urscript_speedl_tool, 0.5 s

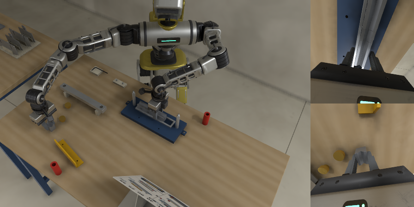R -504 1089 762, 0 100 0, -55 0 -83, 29. L 29 1069 822, 0 100 -1, 55 0 84, 44. Base. Camera 1119, 1 77 64, 100 -1 0

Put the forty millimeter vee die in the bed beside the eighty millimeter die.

speedl(in_tool([0.001, 0.000, -0.032, 0.00, 0.00, 0.00]), a=5) # right
rq_move(254) # right
speedl(in_tool([-0.001, 0.000, -0.036, 0.00, 0.00, 0.00]), a=5) # left
rq_move(153) # left
set_base([0.000, 0.000, 0.000])
